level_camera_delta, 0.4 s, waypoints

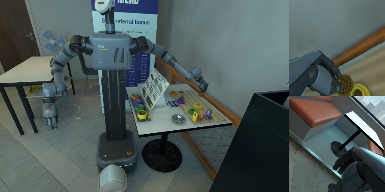R -524 613 715, -2 100 0, 30 1 -96, 34, tips 17 22 123, 26 72 125, 6 72 124, -13 40 67. L 541 565 1162, 1 100 0, -92 1 -39, 4, tips 16 -36 124, 24 -58 125, 6 -55 124, -14 -42 57. Base. Camera 1484, 2 48 88, 100 -5 0

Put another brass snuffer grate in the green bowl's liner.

R500500500500500500501t500500500i500500500r500500500 L444481420500507501496t503485495i499509497m500505498r500500500 B500500500
